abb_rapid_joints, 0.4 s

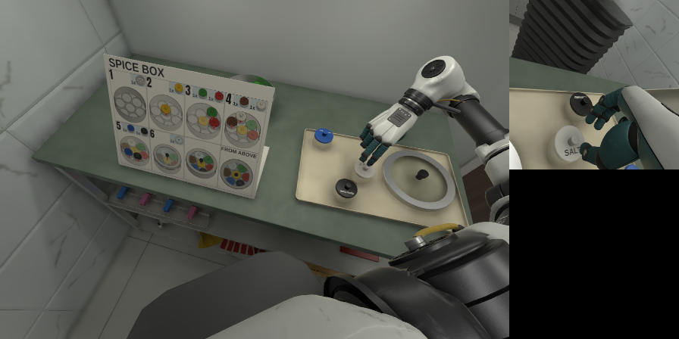R joints 6 71 67 -72 110 56, 304 -471 98, -3 14 -99, -28 95 14, 26, tips 15 26 124, 24 67 125, 6 67 125, -10 41 65, -22 39 59. Torso joints 287. Base. Camera 97 -34 591, 48 -22 -85, -37 -93 3
MoveAbsJ [5.6,70.9,66.8,-71.5,110.4,56.5], vmax, fine, tool0;
g_MoveTo 25.9;
Set_thumb [14.8,26.5,124.1];
Set_index [24.0,67.3,125.1];
Set_middle [5.9,67.3,125.4];
Set_ring [-9.8,40.7,65.4];
Set_little [-21.5,39.3,59.1];
Set_torso [286.8];
Set_base [0.0,0.0,0.0];

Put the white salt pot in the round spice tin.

MoveAbsJ [4.2,71.7,67.2,-71.2,110.2,55.3], vmax, fine, tool0;
Set_thumb [15.0,26.3,124.1];
Set_index [24.0,67.4,125.1];
Set_middle [5.8,67.4,125.4];
Set_ring [-9.8,40.7,65.5];
Set_little [-21.3,39.3,58.5];
Set_base [0.0,-0.1,0.0];
